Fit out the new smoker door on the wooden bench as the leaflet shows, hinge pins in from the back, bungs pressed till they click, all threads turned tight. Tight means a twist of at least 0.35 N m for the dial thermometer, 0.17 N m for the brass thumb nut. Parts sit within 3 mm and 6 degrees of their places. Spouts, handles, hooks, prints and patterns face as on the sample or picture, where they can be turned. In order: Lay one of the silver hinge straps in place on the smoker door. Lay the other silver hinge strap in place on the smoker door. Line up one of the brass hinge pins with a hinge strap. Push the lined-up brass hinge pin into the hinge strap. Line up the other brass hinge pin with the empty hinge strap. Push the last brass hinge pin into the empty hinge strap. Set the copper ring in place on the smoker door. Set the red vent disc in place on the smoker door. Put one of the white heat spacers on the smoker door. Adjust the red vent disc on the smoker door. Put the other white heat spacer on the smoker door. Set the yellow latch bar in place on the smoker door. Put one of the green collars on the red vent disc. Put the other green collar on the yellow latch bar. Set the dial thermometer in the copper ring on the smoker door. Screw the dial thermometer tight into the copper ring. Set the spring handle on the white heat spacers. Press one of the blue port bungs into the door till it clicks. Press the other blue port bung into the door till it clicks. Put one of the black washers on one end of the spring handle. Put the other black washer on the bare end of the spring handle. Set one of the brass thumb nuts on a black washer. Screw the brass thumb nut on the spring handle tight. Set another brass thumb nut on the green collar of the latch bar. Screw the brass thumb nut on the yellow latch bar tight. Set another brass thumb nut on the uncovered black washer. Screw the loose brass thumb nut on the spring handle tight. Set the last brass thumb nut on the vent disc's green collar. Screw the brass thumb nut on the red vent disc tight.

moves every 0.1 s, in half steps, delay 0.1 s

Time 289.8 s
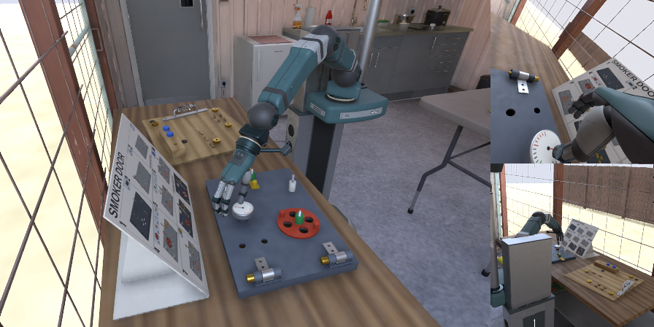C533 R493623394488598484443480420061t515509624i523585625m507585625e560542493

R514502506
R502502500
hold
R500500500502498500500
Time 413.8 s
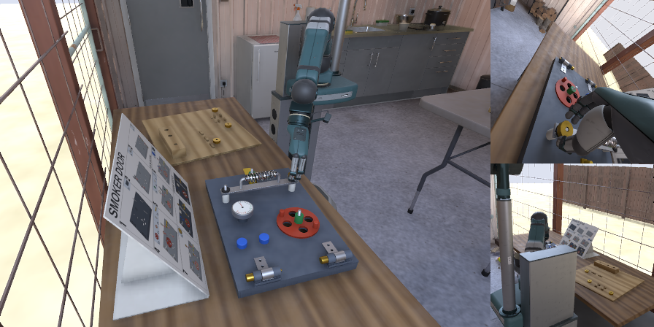C533 R536625431490599502484500401033t515522625i524570625m506571626e566536537

R521500456
R499500452500498500500
R475502462500502500500
R456500479500506500500t498502499
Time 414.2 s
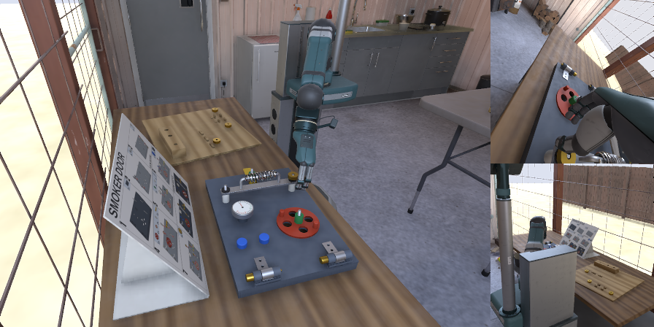C533 R538625421490599502486501401033t517523625i524570625m506571626e566546531

R452500505498506500500
R456500525498506500500t496500500
R477500542500504500500t496497500
R501500548500502500500t498497500
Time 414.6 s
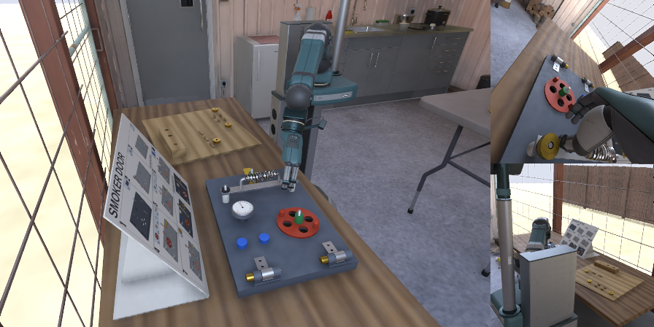C533 R529625424490599502482500402030t514526624i524570625m506571626e563547531

R525500538500498500500t500497500
R540498527500496500500t501497501
R534486517500496500500t502498501
R520474510t503500501
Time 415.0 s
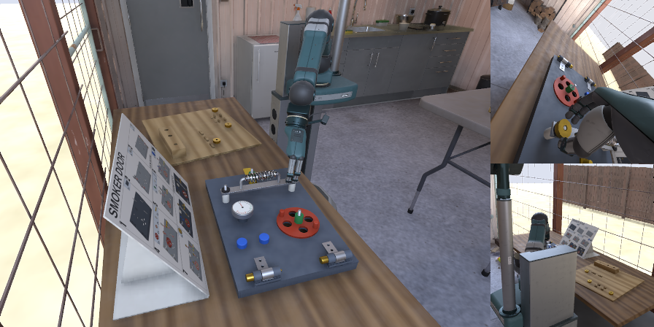C533 R535625431490599502483500401034t513522624i524570625m506571626e565537536

R504478502t502501500
R494490496
R494498496
hold
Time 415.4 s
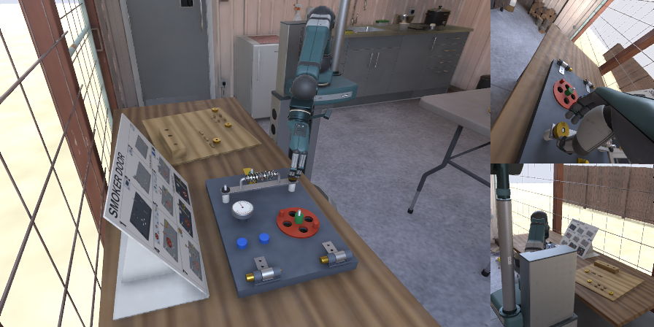C533 R536621432490599502484500401033t515522624i524570625m506571626e567534538

hold
hold
R500516500
R502528500
